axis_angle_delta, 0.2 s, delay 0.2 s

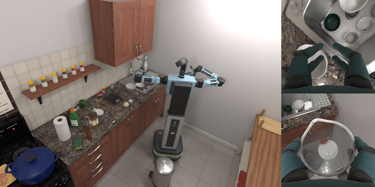R 428 -167 1167, 50 43 -75, 64 -77 -1, 112, tips 19 -67 128, 19 67 129, -19 60 133, -19 -62 132. L 381 555 1020, 22 30 -93, 16 -95 -26, 22, tips 19 19 131, 19 -19 131, -19 -19 131, -19 19 131. Base. Camera -1693 381 2231, 82 4 -57, 9 -99 6

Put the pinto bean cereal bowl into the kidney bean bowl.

right position: 0.0 -0.1 0.0; gripper: 10.2; thumb: -0.1 1.9 0.5; index: 0.1 -3.0 0.5; middle: 0.1 -5.9 -0.4; ring: 0.2 6.1 -0.3
left position: -6.2 -0.5 1.8; rotation: -0.99 -0.10 0.10 2.3; gripper: 2.2; index: 0.0 0.0 0.0; middle: 0.0 0.0 0.0; ring: 0.0 0.0 0.0
